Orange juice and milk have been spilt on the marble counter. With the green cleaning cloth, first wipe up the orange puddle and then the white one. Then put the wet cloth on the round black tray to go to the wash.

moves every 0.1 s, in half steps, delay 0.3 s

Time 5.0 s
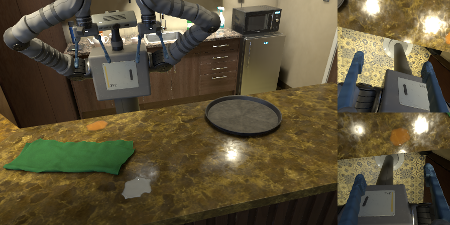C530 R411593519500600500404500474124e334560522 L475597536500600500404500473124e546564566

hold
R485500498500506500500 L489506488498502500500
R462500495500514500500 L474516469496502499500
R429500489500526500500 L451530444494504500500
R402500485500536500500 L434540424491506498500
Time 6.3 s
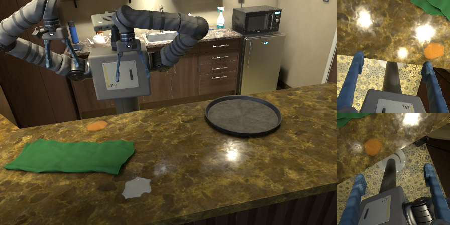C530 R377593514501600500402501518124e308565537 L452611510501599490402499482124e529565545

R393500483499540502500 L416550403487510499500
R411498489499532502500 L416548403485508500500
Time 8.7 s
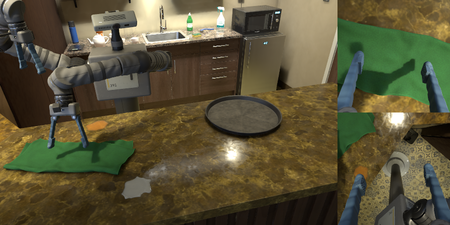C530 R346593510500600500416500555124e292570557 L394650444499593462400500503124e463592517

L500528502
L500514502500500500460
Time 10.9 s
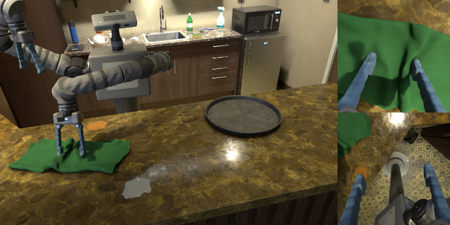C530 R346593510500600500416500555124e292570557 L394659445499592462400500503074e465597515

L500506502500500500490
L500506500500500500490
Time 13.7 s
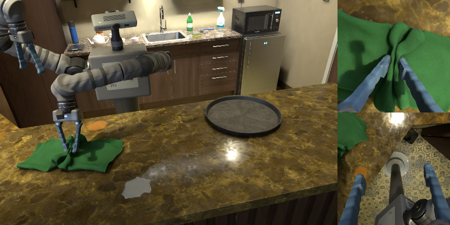C530 R346593510500600500416500555124e292570557 L394655447499593464400500503012e465596515

L507384546516502500500
L508388549516500500500
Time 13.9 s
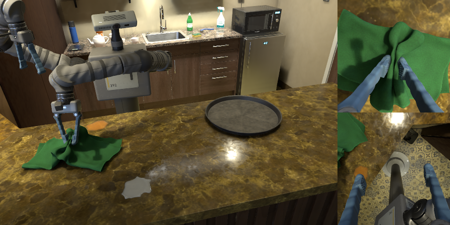C530 R346593510500600500416500555124e292570557 L395646449499595468400500503012e465590517

L511394561518500498500
L512402573518500498500
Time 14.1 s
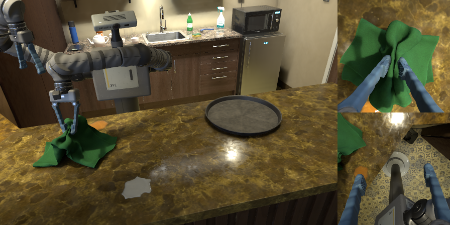C530 R346593510500600500416500555124e292570557 L396636453499596472400500503012e464585520

L516418591518500500500
L519436602518500500500e540452521
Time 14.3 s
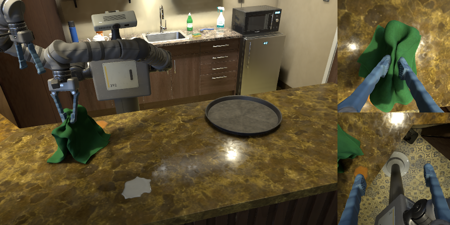C530 R346593510500600500416500555124e292570557 L397626457499597476400500503012e462579523

L522458612518500500500
L524476620520500499500
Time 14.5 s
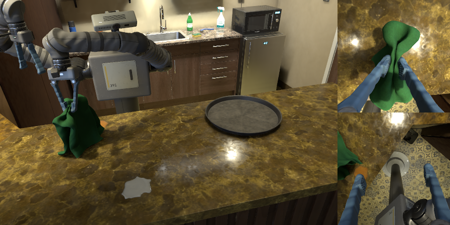C530 R346593510500600500416500555124e292570557 L398617464500598481400500503012e461574526

L522492622518500500500
L524502620518500500500
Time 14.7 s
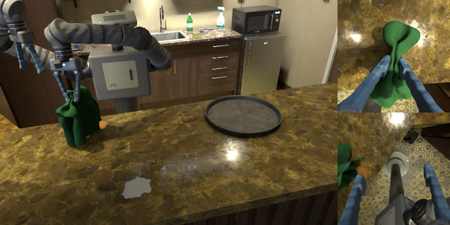C530 R346593510500600500416500555124e292570557 L399612473499599486400500503012e465569528

L521508602514500499500
L518508580512500499500
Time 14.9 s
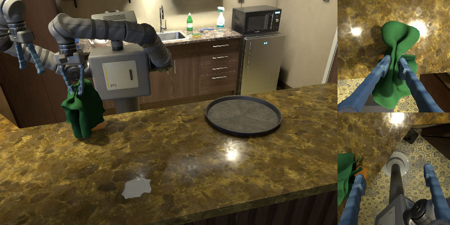C530 R346593510500600500416500555124e292570557 L401610484500600491400500503012e470566529

L510506549
hold
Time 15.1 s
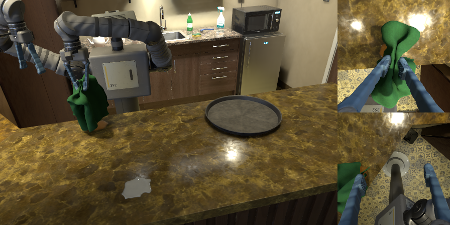C530 R346593510500600500416500555124e292570557 L403610494500600495400500503012e476564530

hold
L500502500502502500500
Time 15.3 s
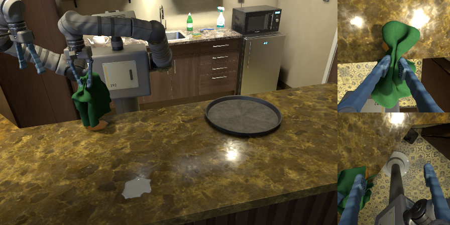C530 R346593510500600500416500555124e292570557 L404611500500600498400500503012e480564530

L500500500
hold
